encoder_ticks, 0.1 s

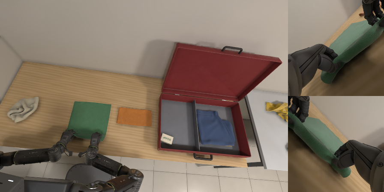R joints 14 40 -71 119 -29 -68 81, 386 -93 809, 31 3 -95, 95 9 31, 5, tips 13 35 102, 15 52 105, 3 52 106, -11 48 102, -24 48 92. L joints 22 38 -81 117 -28 -73 85, 387 68 808, 31 -3 -95, -95 10 -31, 5, tips 16 -35 102, 19 -53 105, 4 -52 105, -11 -48 102, -23 -48 92. Torso joints 783. Base. Camera 180 -328 1965, 45 -7 -89, 7 -99 12
2204,2508,1235,3403,1715,1278,2966,5,13,35,102,15,52,105,3,52,106,-11,48,102,-24,48,92,2303,2475,1123,3381,1733,1222,3019,5,16,-35,102,19,-53,105,4,-52,105,-11,-48,102,-23,-48,92,783,0,0,2048

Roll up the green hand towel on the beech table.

2206,2506,1237,3404,1723,1273,2963,0,16,59,89,16,34,98,4,43,101,-10,46,102,-24,48,92,2303,2475,1124,3382,1737,1223,3019,0,17,-57,90,17,-35,98,3,-43,101,-11,-46,102,-23,-49,92,783,0,0,2048
